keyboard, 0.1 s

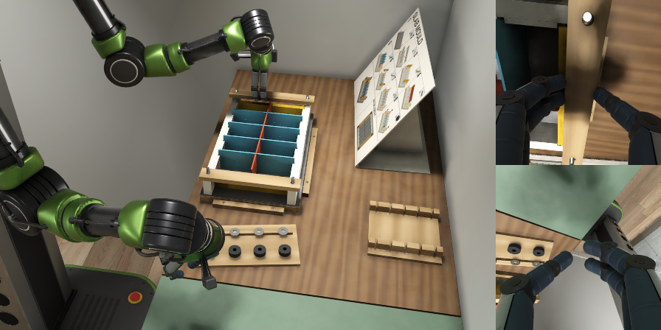R -119 831 697, -28 91 31, -88 -12 -46, 12, tips 0 -15 145, 12 14 146, -12 14 147. L 36 883 1366, 1 100 -4, 18 4 98, 29, tips 0 25 145, 12 -21 146, -12 -21 147. Base. Camera 1833, 0 64 76, 100 0 0

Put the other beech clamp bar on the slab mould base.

R> x1 L> f3 x15
